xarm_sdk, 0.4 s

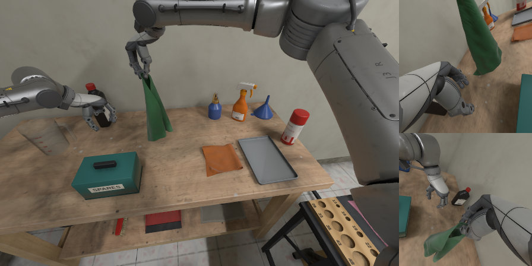R 714 105 507, 0 0 -100, 61 79 0, 0, tips 18 45 133, 25 60 135, 7 59 134, -11 47 61. L 683 294 333, 0 0 -100, -77 64 0, 50, tips 13 -18 134, 25 -84 135, 7 -84 136, -11 -44 72. Base. Head -8 42. Camera 140 -9 734, 73 -10 -67, -14 -99 0
right.set_servo_cartesian([713.8, 105.4, 506.8, -179.9, 0.3, 142.2])
right.set_gripper_position(0)
right.move_thumb(17.8, 45.0, 132.7)
right.move_index(25.4, 60.0, 134.8)
right.move_middle(6.9, 59.1, 134.3)
right.move_ring(-10.8, 46.8, 61.1)
left.set_servo_cartesian([683.4, 294.1, 333.1, 180.0, -0.4, -129.7])
left.set_gripper_position(409)
left.move_thumb(13.2, -17.7, 134.2)
left.move_index(25.3, -83.8, 135.5)
left.move_middle(7.1, -83.7, 135.6)
left.move_ring(-10.6, -43.7, 71.7)
base.move(0.0, 0.0, 0.0)
head.move(-7.9, 42.0)

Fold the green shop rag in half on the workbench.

right.set_servo_cartesian([713.8, 105.3, 506.8, -179.9, 0.3, 142.2])
right.set_gripper_position(1)
right.move_thumb(17.0, 47.4, 132.1)
right.move_index(25.3, 57.7, 134.0)
right.move_middle(6.8, 57.4, 133.4)
right.move_ring(-10.7, 46.8, 61.2)
left.set_servo_cartesian([683.5, 294.2, 333.0, 180.0, -0.4, -129.7])
left.set_gripper_position(411)
left.move_thumb(12.9, -18.0, 134.1)
left.move_index(25.3, -83.9, 135.5)
left.move_middle(7.1, -83.7, 135.5)
left.move_ring(-10.5, -43.6, 71.0)
base.move(0.2, 0.0, 0.0)
